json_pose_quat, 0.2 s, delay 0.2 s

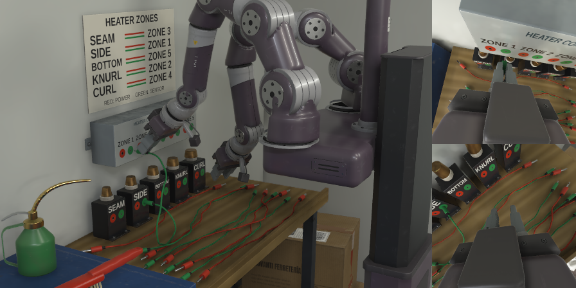R 416 -98 129, 62 -33 -72, -47 -89 0, 28. L 532 104 241, 69 2 -72, 3 -100 0, 8. Base. Camera -485 1351 680, 52 -82 -26, -85 -53 -1
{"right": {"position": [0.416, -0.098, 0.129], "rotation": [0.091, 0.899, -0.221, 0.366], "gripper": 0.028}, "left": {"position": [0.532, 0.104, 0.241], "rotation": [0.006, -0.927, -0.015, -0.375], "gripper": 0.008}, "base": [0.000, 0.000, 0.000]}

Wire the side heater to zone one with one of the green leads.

{"left": {"position": [0.552, 0.106, 0.241], "rotation": [0.007, -0.928, -0.011, -0.372], "gripper": 0.000}}
